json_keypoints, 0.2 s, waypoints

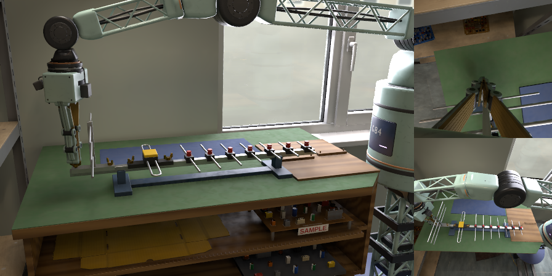R 1145 1 911, 0 0 -100, -28 -96 0, 3. Base. Camera 1039 1135 1293, -23 -93 -29, -97 24 0
{"arm": {"points": [1144.9, 0.5, 1031.1, 1148.6, 11.5, 911.1, 1142.4, -10.2, 911.1]}, "base": [0.0, 0.0, 0.000]}

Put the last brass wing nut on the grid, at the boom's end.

{"arm": {"points": [1142.3, -1.2, 1029.1, 1151.2, 4.6, 909.1, 1134.8, -7.0, 909.0]}, "base": [-0.1, 0.0, 0.000]}
